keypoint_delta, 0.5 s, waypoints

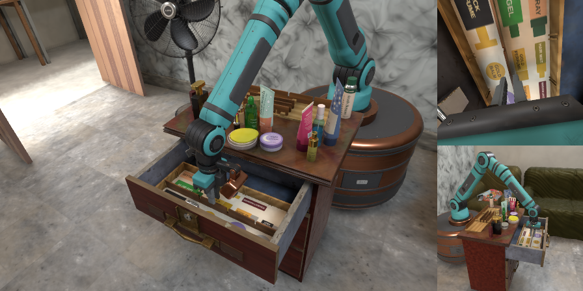R -67 637 601, 1 100 0, 56 0 83, 14. Camera 1152, -5 59 80, 100 8 0

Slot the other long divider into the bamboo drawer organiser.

R522361577503500500503500500
